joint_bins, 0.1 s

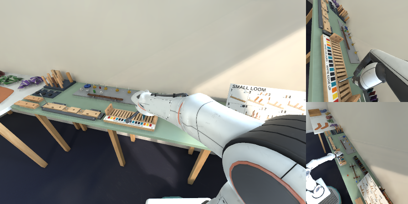R joints -25 -3 124 -68 13 45, 611 214 115, 37 -16 -91, 82 51 24, 0, tips 22 54 175, 23 76 177, 9 62 105, -14 57 93, -30 55 83. Torso joints 364. Camera 27 156 643, 78 -1 -62, -1 -100 0

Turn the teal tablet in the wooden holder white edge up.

130 127 130 126 119 123 1 126 116 132 125 141 133 128 128 133 128 127 133 128 127 132 128
